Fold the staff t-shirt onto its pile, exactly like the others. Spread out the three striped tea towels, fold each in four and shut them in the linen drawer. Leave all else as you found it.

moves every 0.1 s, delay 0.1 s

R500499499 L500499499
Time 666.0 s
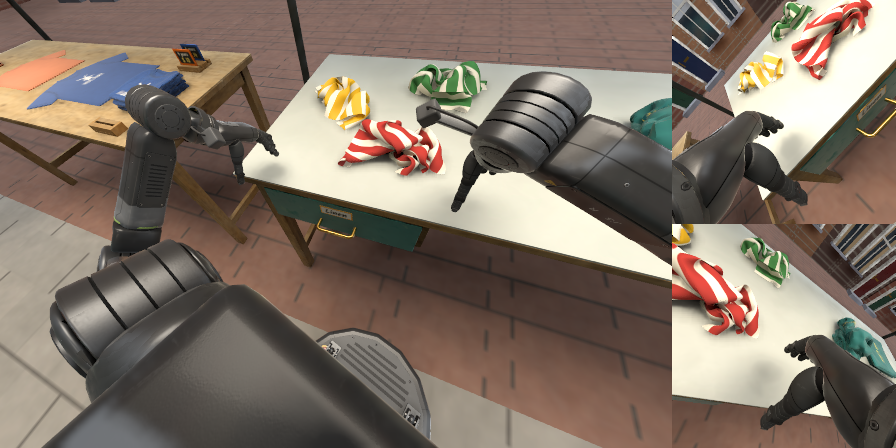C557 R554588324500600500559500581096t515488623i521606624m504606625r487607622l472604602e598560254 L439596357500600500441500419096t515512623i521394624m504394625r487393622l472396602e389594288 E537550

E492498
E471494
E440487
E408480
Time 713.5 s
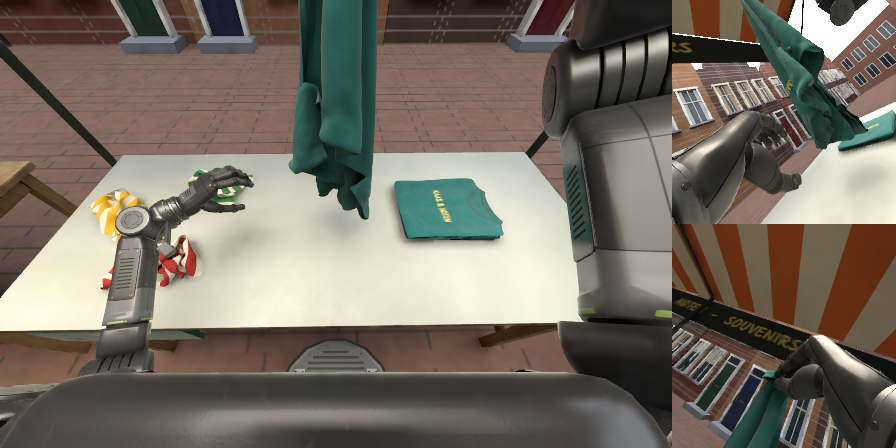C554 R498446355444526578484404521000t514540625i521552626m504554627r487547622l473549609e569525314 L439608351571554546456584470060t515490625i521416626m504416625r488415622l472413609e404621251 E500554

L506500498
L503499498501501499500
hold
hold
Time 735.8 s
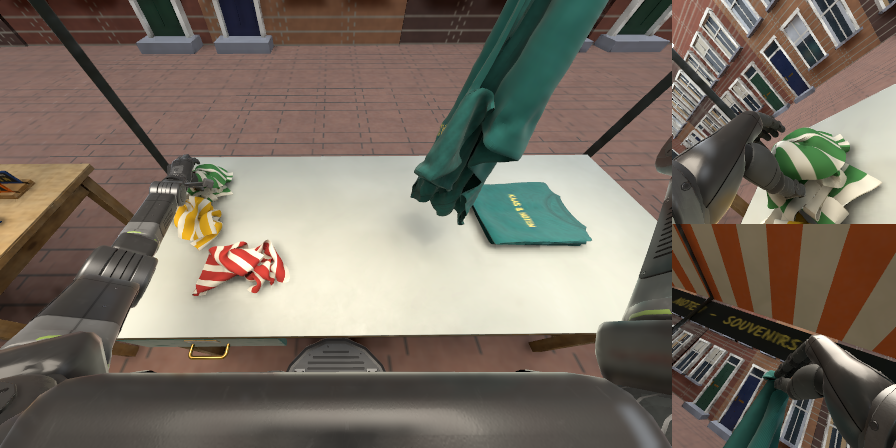C554 R569446350444526579485404522000t514540625i521552626m504554627r487547622l473549609e605533299 L371639407485584552522554419089t515506625i521401626m504401626r488401622l472402606e397597285 E500554

L507458481493501498500e476495480
L511463479493502498500e478493482
L517467475494503498500e479493481
L524470472494505498500
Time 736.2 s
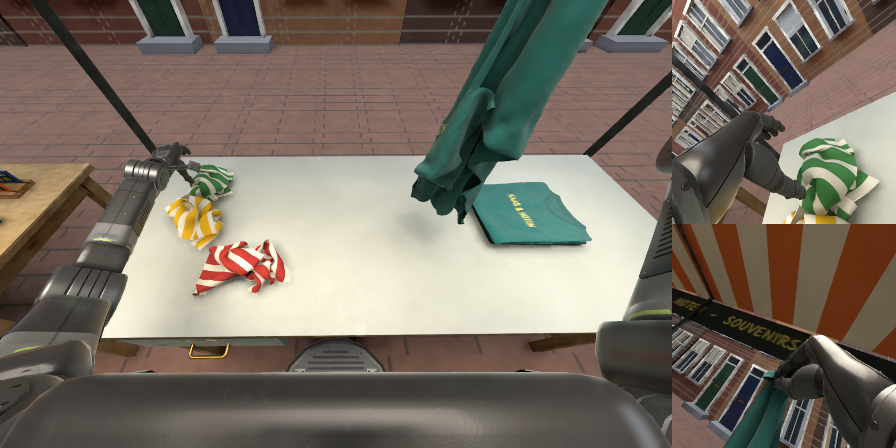C554 R569446350444526579485404522000t514540625i521552626m504554627r487547622l473549609e605534299 L374623399488589544522546414090t515506625i521401626m504401626r488400622l472402605e388595277 E500554

L529473469494505498500
L533477467494505499500
L535483465494506498500
L534488466494506498500
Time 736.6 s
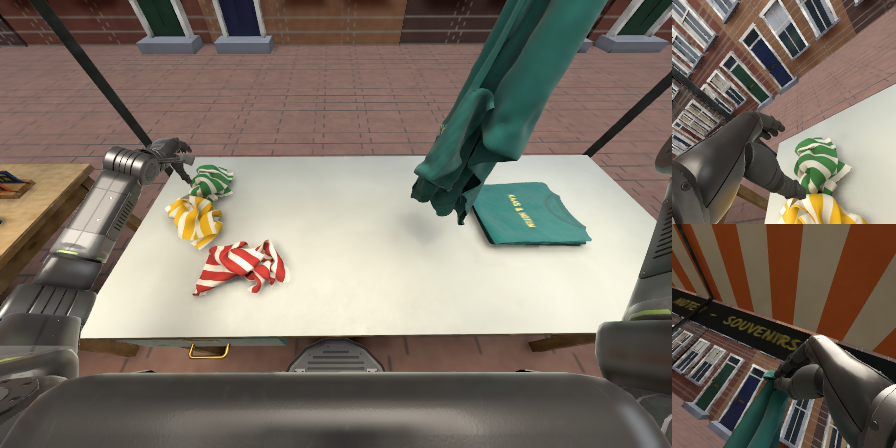C554 R569446350444526579485404522000t514540625i521552626m504554627r487547622l473549609e605534299 L386612386492592538517539409090t515506625i521401626m504401626r488400622l472402605e381593268 E500554

L531494467493504498500
L531498467493503499500
L531500467493503499500
L530501467493503499500
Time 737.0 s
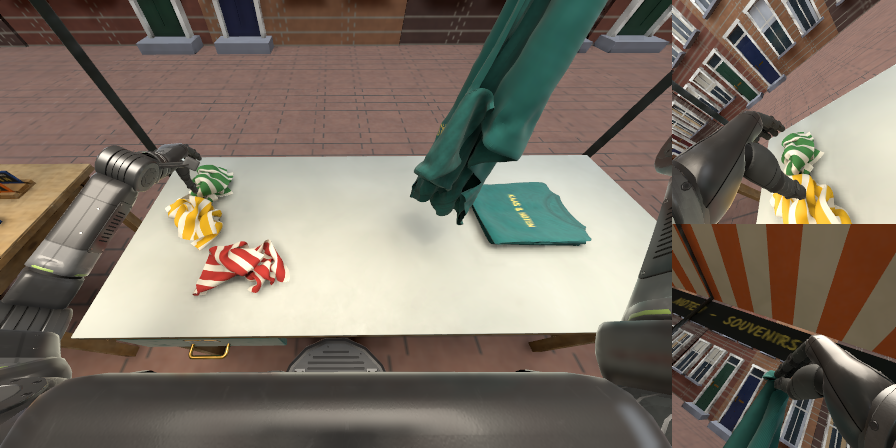C554 R569446350444526579485404522000t514540625i521552626m504554627r487547622l473549609e605534300 L398610374495595531513531406090t515506625i521401626m504401626r488400622l472402605e378593264 E500554

L530502467493503499500
L531503466493503499500
L531505466493503499500
L531507466493503498500
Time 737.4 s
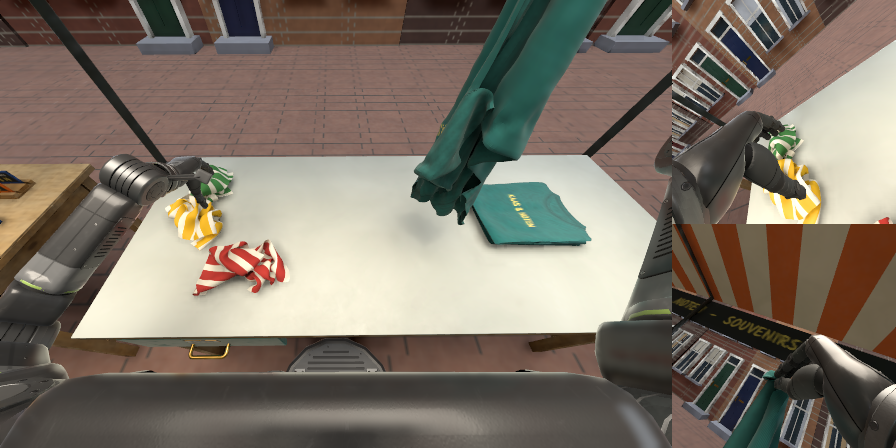C554 R569446350444526579485404522000t514540625i521552626m504554627r487547622l473549609e605534300 L410611360496597522510523403090t515506625i521401626m504401626r488400622l472402605e376592259 E500554

L531509466493503498500e499501495
L531511465493503499500
L530514466493503500500
L531517465493503499500
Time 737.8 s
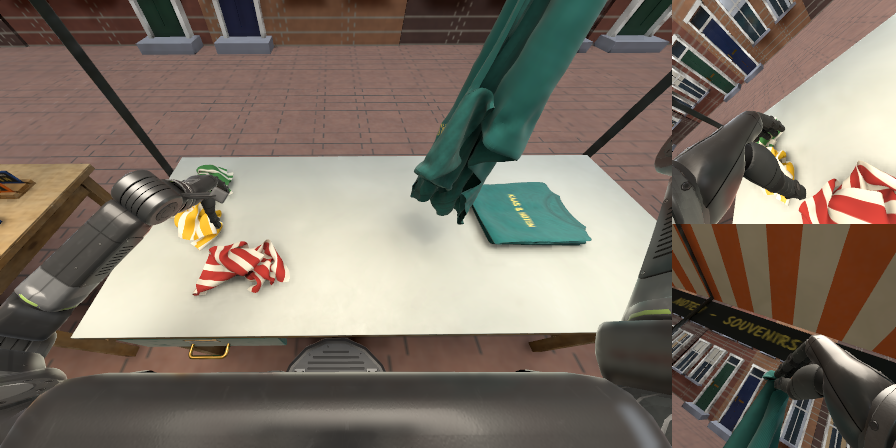C554 R569446350444526579485404522000t514540625i521552626m504554627r487547622l473549609e604534300 L423615345498599513506513401090t515506625i521401626m504401626r488400622l472402605e376593257 E500554

L531520465493503499500
L530522465493502499500
L525520471494502500500
L519516478496502500500
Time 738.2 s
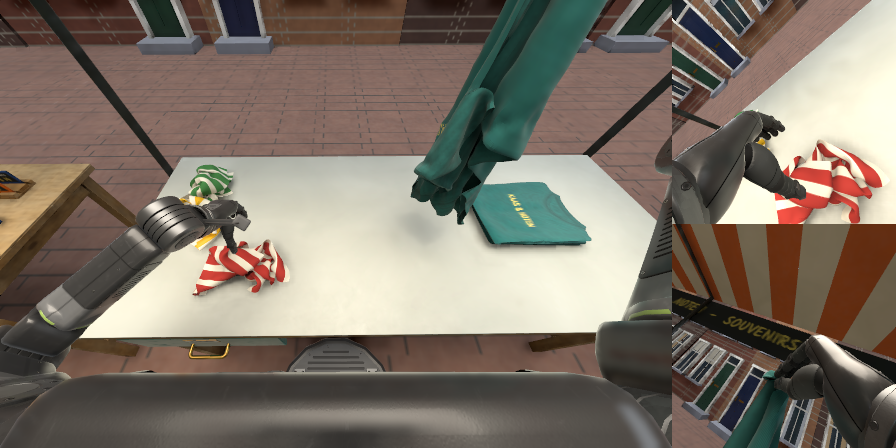C554 R569446350444526579485404522000t514540625i521552626m504554627r487547622l473549609e604534300 L436623331500600504503504400090t515506625i521401626m504401626r488400622l472402605e379598255 E500554

L509508489
L503503496
hold
hold
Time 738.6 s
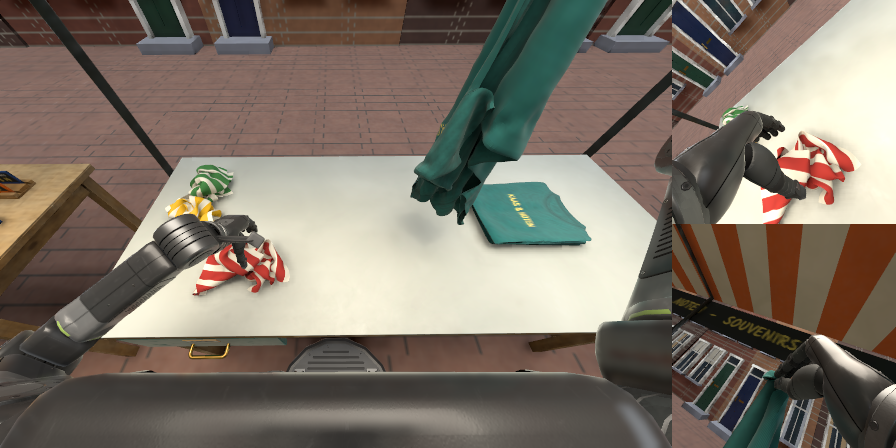C554 R569446350444526579485404521000t514540625i521552626m504554627r487547622l473549609e604534300 L441628325500600501501501400090t515506625i521401626m504401626r488400622l472402605e380601253 E500554

hold
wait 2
L499500500
hold
hold
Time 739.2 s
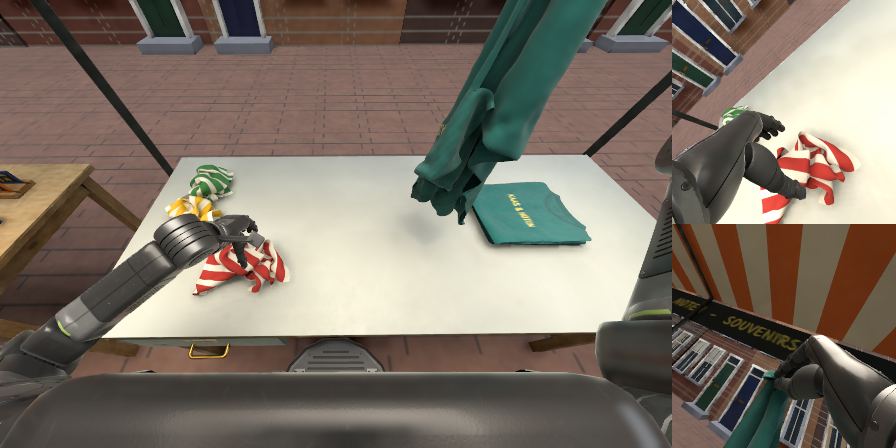C554 R569446350444526579485404522000t514540625i521552626m504554627r487547622l473549609e604534300 L441628325500600500501500400090t515506625i521401626m504401626r488400622l472402605e380601253 E500554

L499499499
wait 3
L501508500
L502519501
L503529502
